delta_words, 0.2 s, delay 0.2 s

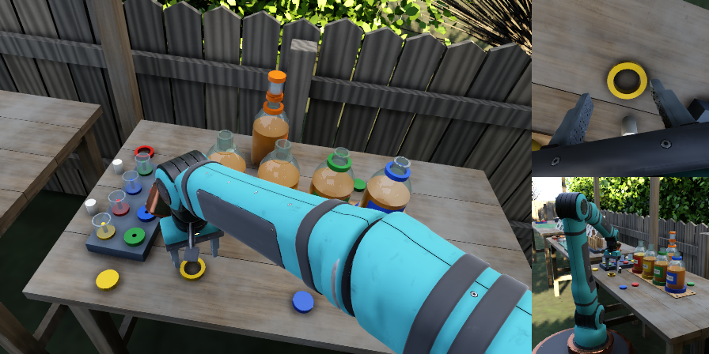R -93 637 411, 1 100 0, -92 1 -38, 69. Camera 691, 6 69 72, 100 -9 0

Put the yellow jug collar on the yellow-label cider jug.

R left 10 down 11 near 3 tipaway 0
